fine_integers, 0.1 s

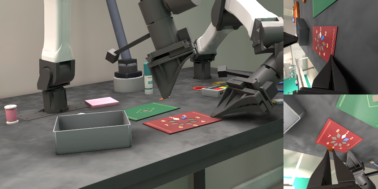R 390 -206 75, 27 19 -95, -59 81 -1, 11. L 431 -91 11, -23 -79 -57, 17 55 -82, 0. Camera 947 -734 236, -75 62 -21, 65 76 -5
38988,-20648,7461,-8691,26846,1366,1075,43137,-9054,1061,-3924,-26480,13856,0

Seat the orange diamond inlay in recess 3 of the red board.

39754,-16438,5851,-10342,25739,1868,75,43146,-9050,1061,-3941,-26493,13864,0
